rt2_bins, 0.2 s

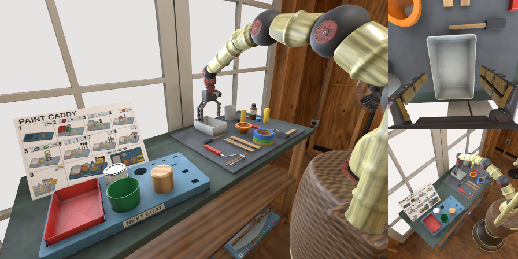R 815 153 928, 1 0 -100, -36 93 0, 132. Base. Camera -153 516 1278, 89 -24 -38, -27 -96 -4

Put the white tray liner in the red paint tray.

0 128 128 118 128 128 130 1 128 128 128
